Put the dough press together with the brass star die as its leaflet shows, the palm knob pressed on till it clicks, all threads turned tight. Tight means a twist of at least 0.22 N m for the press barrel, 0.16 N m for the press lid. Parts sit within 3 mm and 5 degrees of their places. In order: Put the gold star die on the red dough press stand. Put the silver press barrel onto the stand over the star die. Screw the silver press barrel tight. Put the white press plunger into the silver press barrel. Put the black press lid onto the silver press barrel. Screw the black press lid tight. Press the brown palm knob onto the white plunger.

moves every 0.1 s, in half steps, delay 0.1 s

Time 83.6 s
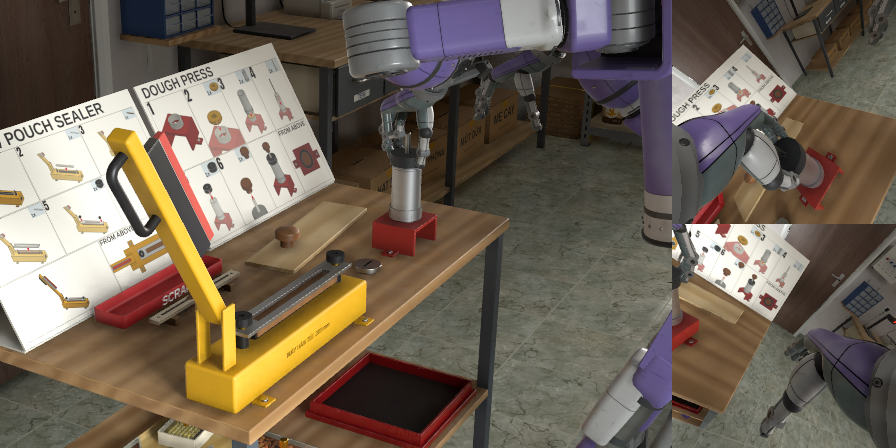C522 R579644745500600500418500557096t515488623i521606624m504606625r487607622e653645718 L531647698500600499548499412051t515486625i524421625m506420625r490459558e514579609

L499504498501570497500t500492499i499505499m500506499r500499499
L499504498499556498500t501489499i499507499m500508499r500498499
L499504498499552498500t501481497i499510499m500511498r500499500
L497504499500552500500t502470494i499516498m500517496
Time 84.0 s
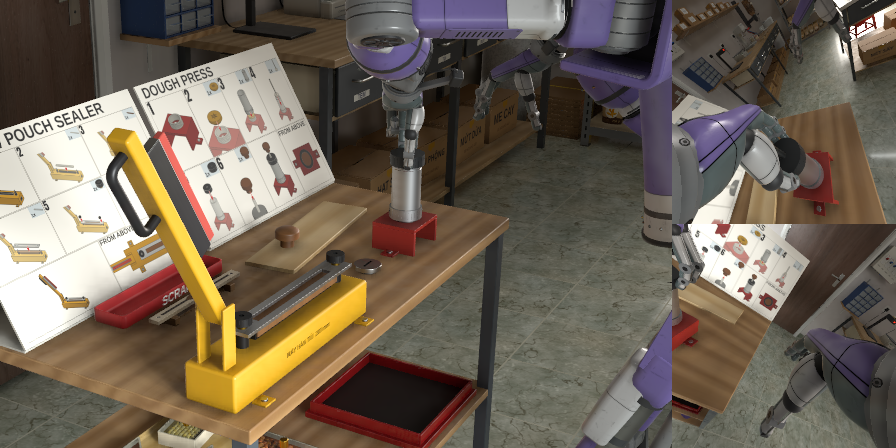C522 R579644745500600500418500557096t515488623i521606624m504606625r487607622e653645718 L531647698500600499491499400052t514487625i524420625m506420625r490458556e514567608

L497502499498554501500t503465491i499518497m500519495e499524507
L497502499497554499500t502466492m500518495
L499504498499556498500t501469493i498516497m499516496
L499504498500570500500t500472494i498514497m499515496
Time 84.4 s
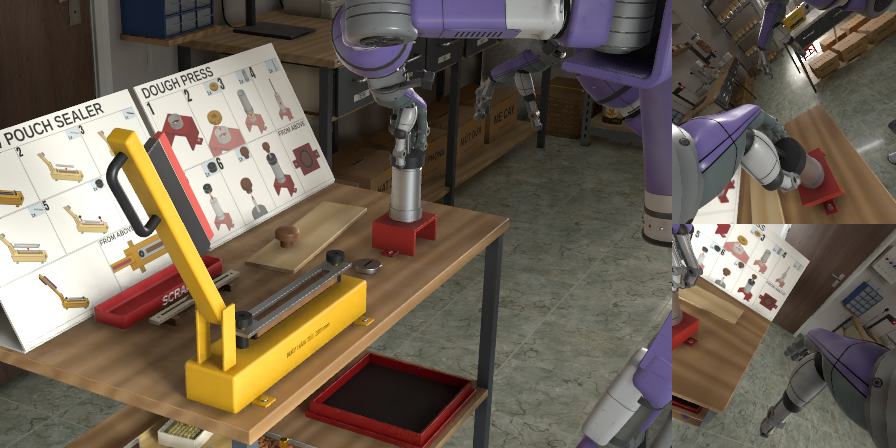C522 R579644745500600500418500557096t515488623i521606624m504606625r487607622e653645718 L530647698500600499454499411050t515486624i525421625m507421625r490457556e514570610

L497504499498594501500t500477496i498512498m500512497r500499499e500534562
L498504501497606499500t500482497i499510499m500511498
L498504501499610498500t500484498i499509499m500510498e508518598
L500502500499612498500t500485498
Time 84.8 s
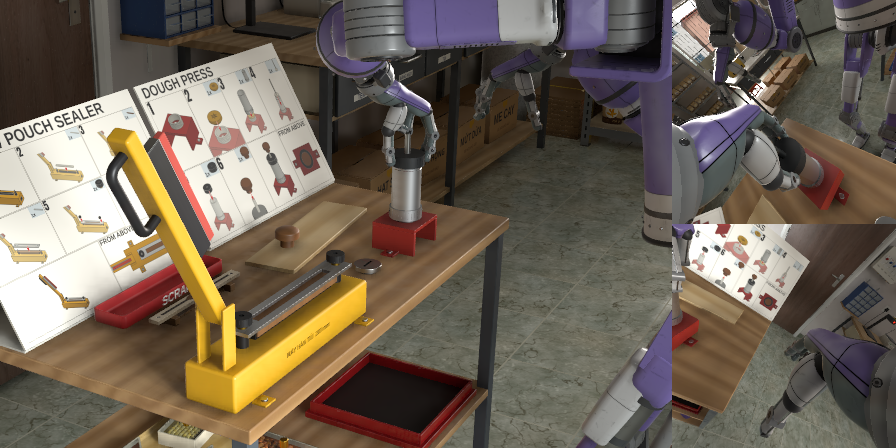C522 R579644745500600500418500557096t515488623i521606624m504606625r487607622e653645718 L530647698499600500410499457051t515487624i524421625m506420625r490457556e514577621

L501502502498612501500t500483498i499510499
L501504502498612501500t500477496i499512498m500513497e526498600
L501502502498612501500t500473495i499514498m500514497
L501502502498612501500t500472494m500514497e530490579
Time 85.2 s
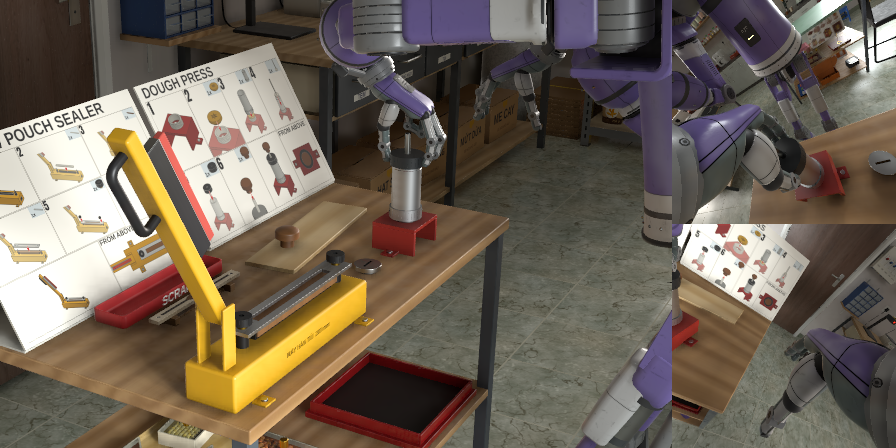C522 R579644745500600500418500557096t515488623i521606624m504606625r487607622e653645718 L530648698500600501407500537051t515487624i524421625m506421625r490456555e518579642

L501502502498614501500t500473495
L501502502499600503500t500487499i499506500m500507499
L501502502499584503500t500501500i499500500m499500500e516484530
L501502502498538501500t500501500i500499500m500499500
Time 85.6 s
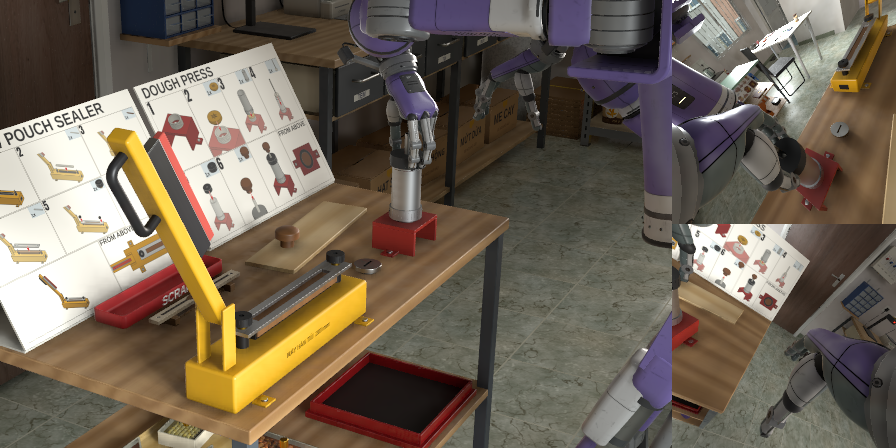C522 R579644745500600500418500557096t515488623i521606624m504606625r487607622e652645718 L530648698500600500462500592051t515487624i524421625m507421625r490456555e523577655

L501502502498478501500t500501500i500499500m500498500
L501502502500432500500t500502500i500498500m500498500
L500500500500404500500t500503500i500497500m500497500e481512464
L500500500500392500500t500504500i499495500m500496500r500502504
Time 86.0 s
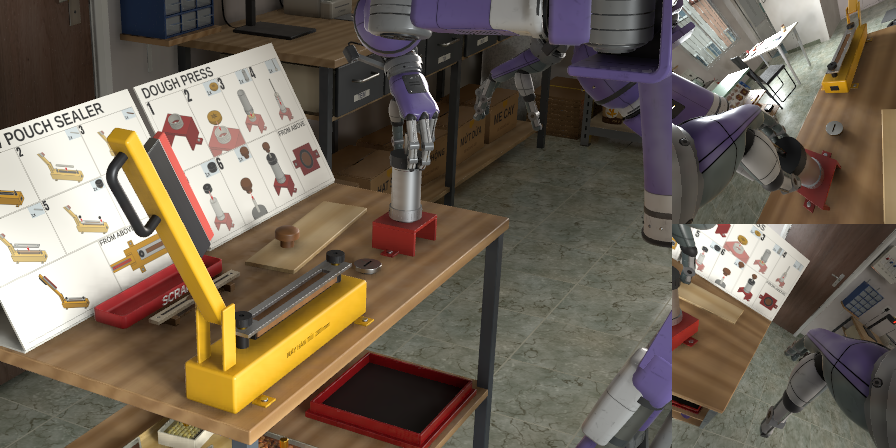C522 R579644745500600500418500557096t515488623i521606624m504606625r487607622e653645718 L530648698500600500456500590056t515489625i525418625m506418625r490456555e523577655

L499500498500390500500t500502500r500501505
L499498498500390500500i500498500r500501505e471504419
L499500498500390500500r500501505
L499500498500392500500r500501505e479494402
